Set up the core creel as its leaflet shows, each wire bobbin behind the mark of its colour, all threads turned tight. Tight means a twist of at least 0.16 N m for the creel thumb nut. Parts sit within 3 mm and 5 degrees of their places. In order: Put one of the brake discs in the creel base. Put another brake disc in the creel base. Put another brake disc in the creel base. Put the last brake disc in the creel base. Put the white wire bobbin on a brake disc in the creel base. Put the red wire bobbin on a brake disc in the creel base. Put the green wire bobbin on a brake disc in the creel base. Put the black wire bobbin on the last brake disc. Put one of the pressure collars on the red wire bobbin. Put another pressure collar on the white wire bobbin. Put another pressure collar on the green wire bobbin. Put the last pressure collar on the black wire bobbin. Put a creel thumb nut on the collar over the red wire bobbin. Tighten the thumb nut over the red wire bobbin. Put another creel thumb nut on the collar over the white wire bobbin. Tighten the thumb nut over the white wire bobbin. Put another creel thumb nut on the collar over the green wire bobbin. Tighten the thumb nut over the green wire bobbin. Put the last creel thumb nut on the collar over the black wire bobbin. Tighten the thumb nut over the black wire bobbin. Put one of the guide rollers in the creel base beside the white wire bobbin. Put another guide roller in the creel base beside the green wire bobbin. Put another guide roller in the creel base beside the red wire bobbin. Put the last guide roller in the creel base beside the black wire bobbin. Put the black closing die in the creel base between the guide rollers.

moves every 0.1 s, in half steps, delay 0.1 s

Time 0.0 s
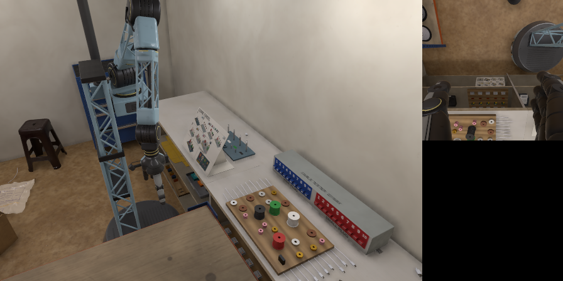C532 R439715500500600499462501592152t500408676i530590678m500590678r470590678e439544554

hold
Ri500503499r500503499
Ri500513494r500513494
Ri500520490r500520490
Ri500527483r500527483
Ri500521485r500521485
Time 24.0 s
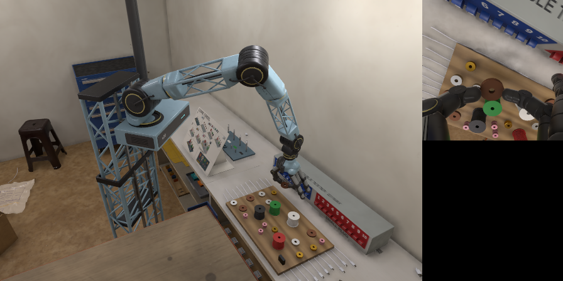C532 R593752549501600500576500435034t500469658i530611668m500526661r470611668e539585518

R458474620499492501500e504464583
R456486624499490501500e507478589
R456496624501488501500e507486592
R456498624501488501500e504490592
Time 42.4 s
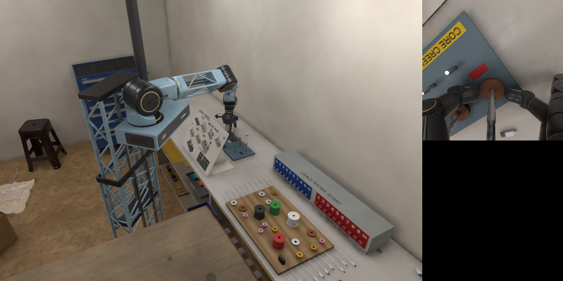C532 R532782723500600500525500597043t500465658i530616664m500532660r470618663e518643632

Rt500498500i500505495m500502500
R500490500i500505496m500502501r500504497
R499478499
R501452499i500503497
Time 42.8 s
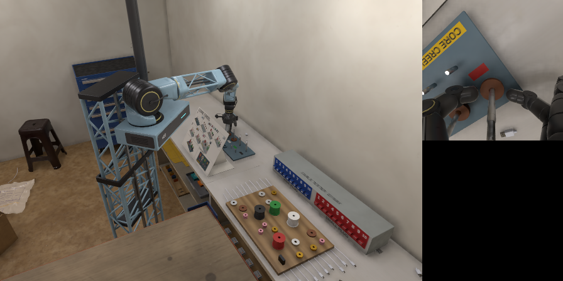C532 R531781723500600500525500597047t500463658i530620661m500534661r470624657e519641632

R501428499i500504496m500501500
R500408500i500505496e518430486
R499402499i500503497e514424481
R505412488i500504496e517434478
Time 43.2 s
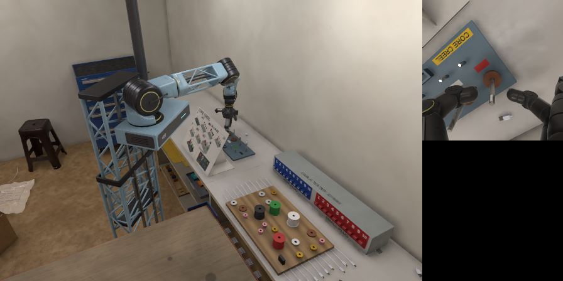C532 R531766723500600501525499597049t500463658i530623659m500535661r470625657e522626629

R508430475i500502498
R521448446
R530462415
R541476387e549444415
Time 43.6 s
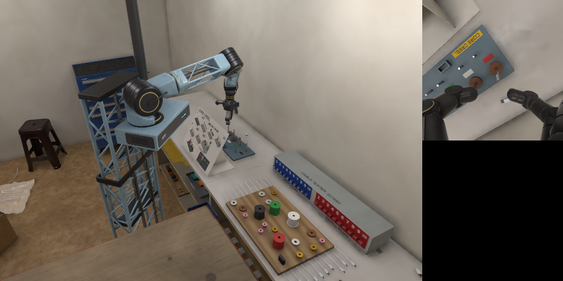C532 R534752715500600500525499597049t500463658i530625657m500535661r470625657e528613620

R546486373e550450405
R549494370499498501500e544456405
R546498370e537460410
R546498370499498501500e534464407
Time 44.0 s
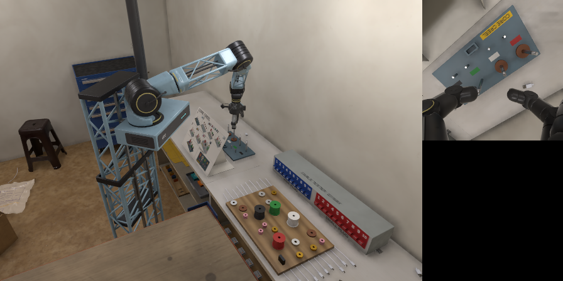C532 R544750689501600501524499597049t500463658i530625657m500535661r470625657e537602600

R547498368499496501500e531468405
R547500368e528474402
R547500371499496501500e524476401
R547500371e518476404
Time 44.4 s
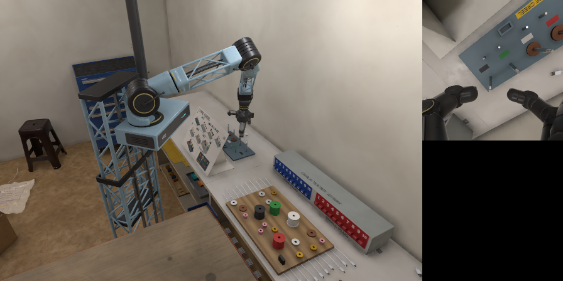C532 R554749662500600501521499598049t500463658i530625657m500535661r470625657e543596580

R547500371500496500500m500499499e515480404
R546500370e512484401
R546500370499496501500e508486400
R547498371e504488402
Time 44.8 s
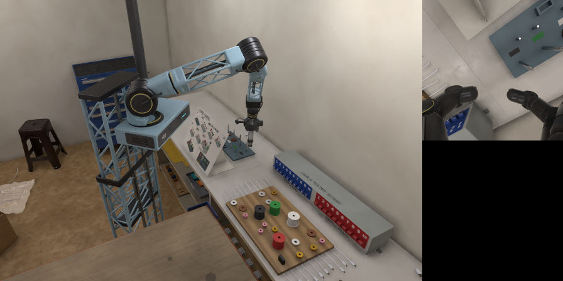C532 R564750635500600501519499598048t500463658i530625657m500534660r470625657e545592559

R547498371499498499500e501492402
R546500370499496499500e498494400
R546500370500496500500
R547500371500496500500
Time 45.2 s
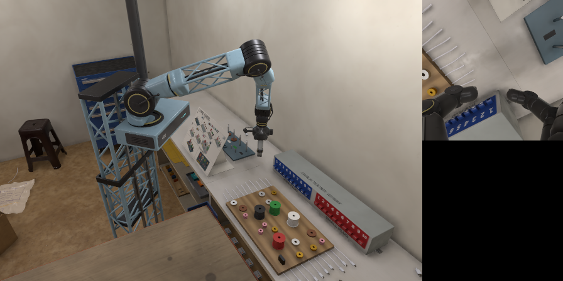C532 R574749607500600500516500599048t500463658i530625657m500534660r470625657e545590538

R547500371
R547500371499496501500
R547500371e481512401
R547500371500496500500e478516401
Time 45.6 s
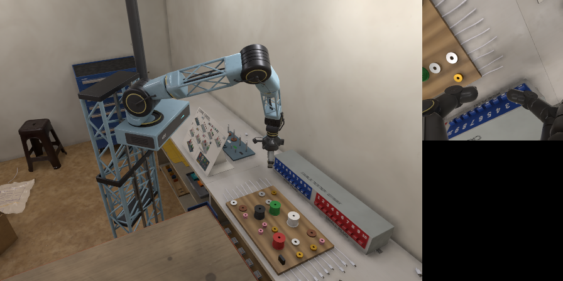C532 R584749580500600500513500599048t500463658i530625657m500534660r470625657e542591518

R547500371e475514408
R546500370500496500500e474516415
R547500371t500501500e471520415
R547500371499498499500e471524421
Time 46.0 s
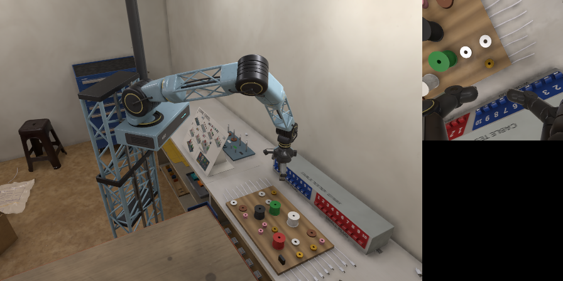C532 R594749553499600500510500600048t500463658i530625657m500534660r470625657e536595498

R547502371499498499500
R547500371499496499500
R546500373
R547504371500498500500
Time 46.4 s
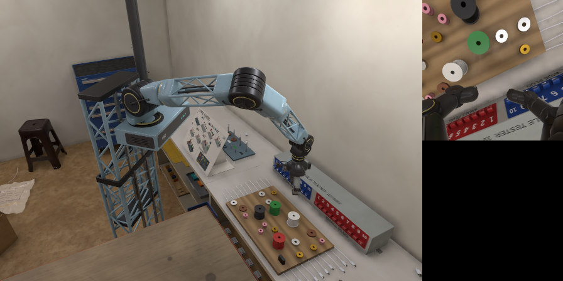C532 R604749526500600500508500600047t500464658i530625657m500534660r470625657e530601484

R547510371501498499500e475550443
R545524377e481562452
R541540384e489568467
R533560412e500574484
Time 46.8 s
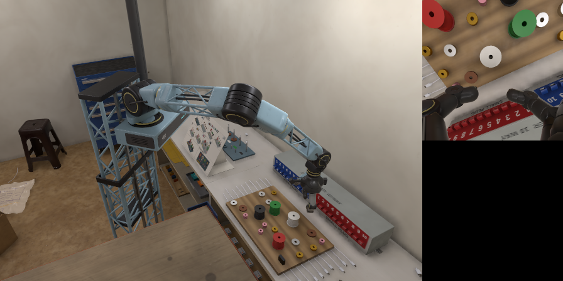C532 R613753499499600501506499600047t500464658i530625657m500534660r470625657e526614474

R522578442e505582494
R511586472
R505582491
R501562501
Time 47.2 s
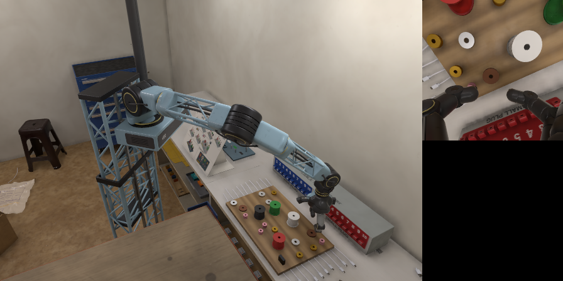C532 R617768488499600501507499600047t500464658i530625657m500534660r470625657e528630474

R499542504
R499520501
hold
hold
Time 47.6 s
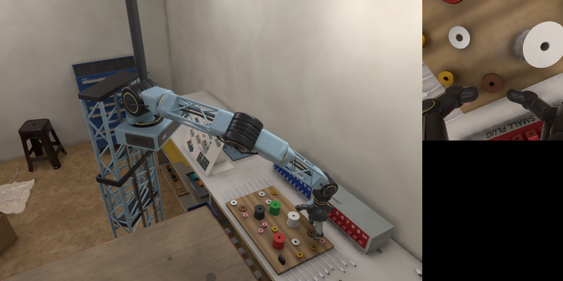C532 R617776488500600501507499600047t500464658i530625657m500534660r470625657e529634475

hold
hold
R500504500
R500510500
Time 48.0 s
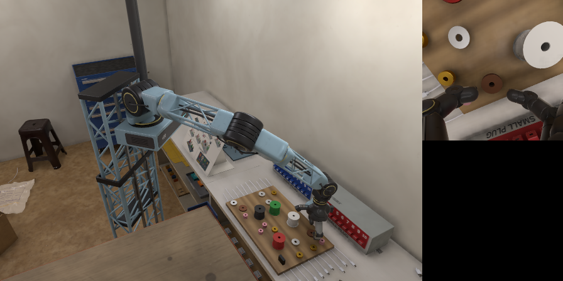C532 R617776488500600500507500600047t500464658i530625657m500534660r470625657e529634475

R499520501
R499526499
R499522499
R500514500
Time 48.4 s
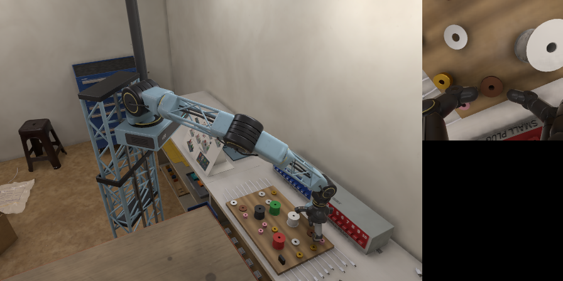C532 R617780488500600500507500600047t500464658i530625657m500534660r470625657e529638476

hold
hold
Rm500498500
Rt500504500m500495500
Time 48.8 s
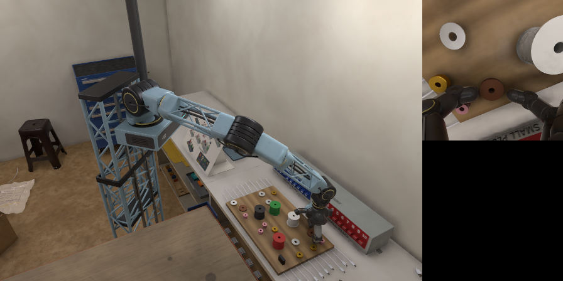C532 R617782488500600500507500600047t500464658i530625657m500534660r470625657e529638477

Rm500495500
Rm500495500
Rt500504500m500495500
Rt500505500m500495500
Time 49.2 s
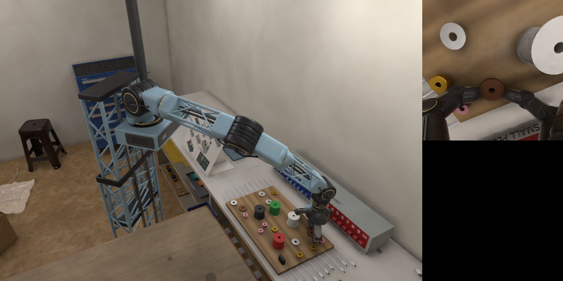C532 R617782488500600500507500600037t500468658i530625657m500528660r470625657e529638477

Rt500505500m500495500
Rt500501499i500498501m500498499r500499501
Ri500493506m500497498r500496503
Rr500495505
Ri500495505r500495504
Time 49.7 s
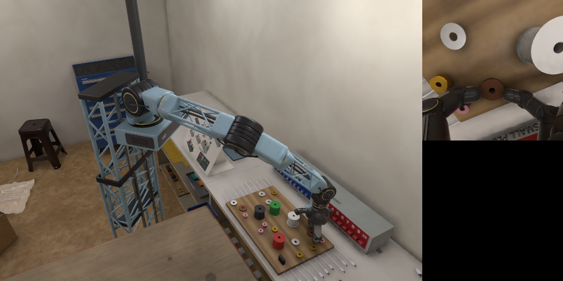C532 R617781488500600500507500600035t500468658i530621660m500527660r470622660e529638477

Rt500502499i500493505m500497499r500493505
hold
Ri500497502r500494505
R500492500i500497502r500495503
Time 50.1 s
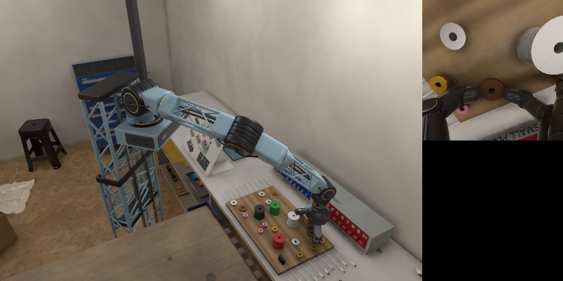C532 R617781488500600500507500600035t500468658i530613666m500527660r470615665e529638477

R500480500
R500456500e492466488
R500436500e491450484
R499412501e488430484
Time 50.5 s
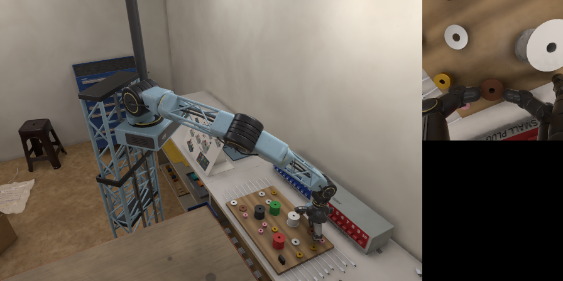C532 R617775488500600500507500600035t500468658i530611667m500527660r470610668e528631475

R495398512e489418488
R488402535e491412498
R479416559e496418507
R470440591e503426521
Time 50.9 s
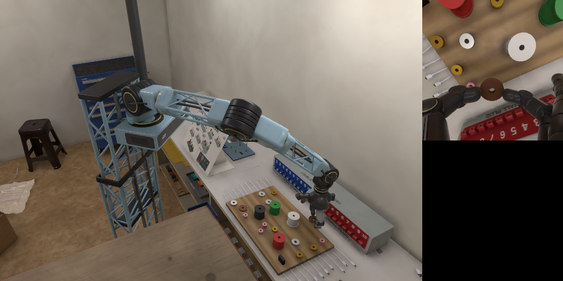C532 R615756493501600500507500600035t500468658i530611667m500527660r470610667e526613474

R463456611499502501500e511434533
R456476624500504503500
R455488629500506503500
R455496629501506501500
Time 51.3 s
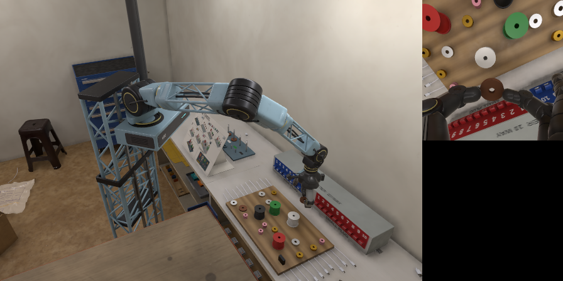C532 R607748516500600500509500600035t500468658i530611667m500527660r470610667e529600483

R455498629501506501500e528470562
R457498627501508501500e528476565
R455500626501508501500e530480572
R455500626500506500500e529478579
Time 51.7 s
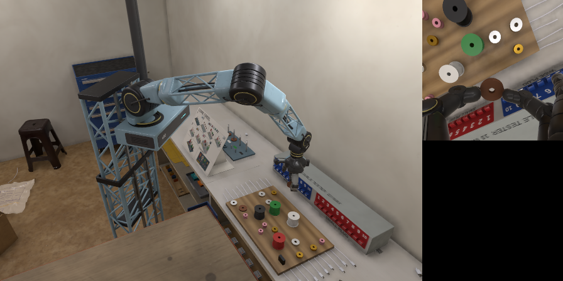C532 R598748543500600500514500599035t500468658i530611667m500527660r470610667e535594497

R455500629500506500500e528482583
R455498629501508501500e526484585
R457498627501508501500e524486588
R455500626500508500500e521488591
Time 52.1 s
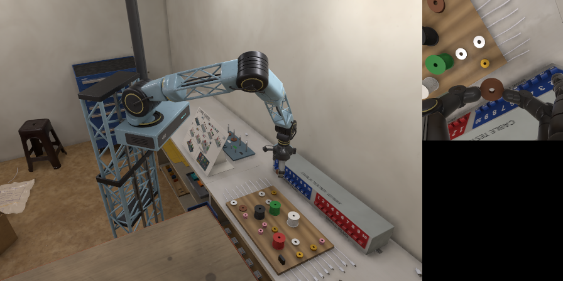C532 R589748570501600500520500598035t500468658i530611667m500527660r470610667e541590516

R455500626499506501500
R457498627501506501500
R457498627501506501500
R457500627500508500500e510502597
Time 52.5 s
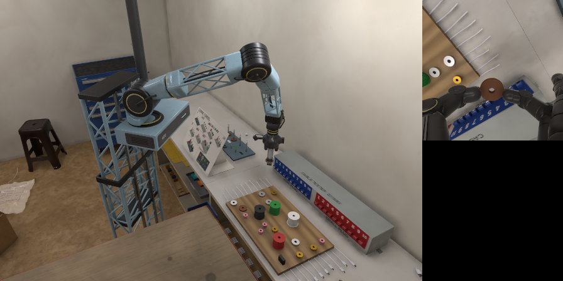C532 R580748596500600500525500597035t500468658i530611667m500527660r470610667e544589536

R457500627500508500500e507506597
R457500627501506501500e503508596
R457498627501506501500e499508598
R454498627500506500500e496512598
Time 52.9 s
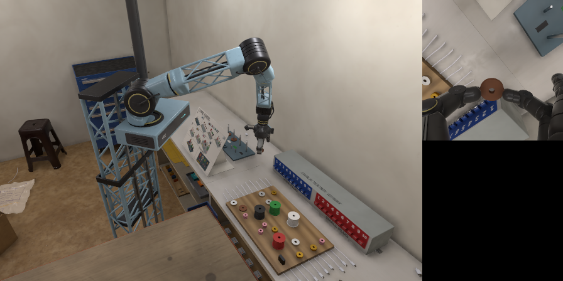C532 R571748623500600500530500595035t500468658i530611667m500527660r470610667e545590557

R455500626501508499500e493514595
R455502626501506499500e490518596
R458500626500506500500e486522597
R457502627500504500500e483526595
